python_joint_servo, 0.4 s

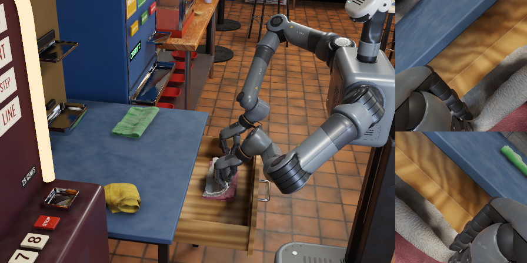R joints 85 62 -114 117 -150 47 -80, 467 -150 708, -1 0 -100, 99 11 -1, 0, tips 17 35 125, 24 52 125, 6 52 125, -13 47 121. L joints 48 48 -89 118 11 -73 96, 466 46 702, -1 2 -100, -100 6 1, 0, tips 17 -36 124, 24 -52 125, 6 -52 124, -13 -48 121. Torso joints 572. Base. Camera 403 1498 1705, 10 -87 -48, -99 -14 3
right.servo_j([1.486, 1.086, -1.990, 2.047, -2.622, 0.817, -1.390])
right.gripper.move(0.000)
right.move_thumb(0.017, 0.035, 0.125)
right.move_index(0.024, 0.052, 0.125)
right.move_middle(0.006, 0.052, 0.125)
right.move_ring(-0.013, 0.047, 0.121)
left.servo_j([0.833, 0.840, -1.562, 2.065, 0.183, -1.268, 1.679])
left.gripper.move(0.000)
left.move_thumb(0.017, -0.036, 0.124)
left.move_index(0.024, -0.052, 0.125)
left.move_middle(0.006, -0.052, 0.124)
left.move_ring(-0.013, -0.048, 0.121)
torso.move(0.572)
base.move(0.000, 0.000, 0.000)

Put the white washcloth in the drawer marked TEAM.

right.servo_j([1.484, 1.080, -1.993, 2.038, -2.609, 0.808, -1.397])
right.move_thumb(0.022, 0.072, 0.107)
right.move_index(0.022, 0.029, 0.114)
right.move_middle(0.006, 0.041, 0.119)
right.move_ring(-0.012, 0.047, 0.121)
left.servo_j([0.832, 0.839, -1.561, 2.062, 0.197, -1.265, 1.674])
left.move_thumb(0.021, -0.072, 0.107)
left.move_index(0.022, -0.029, 0.114)
left.move_middle(0.006, -0.042, 0.119)
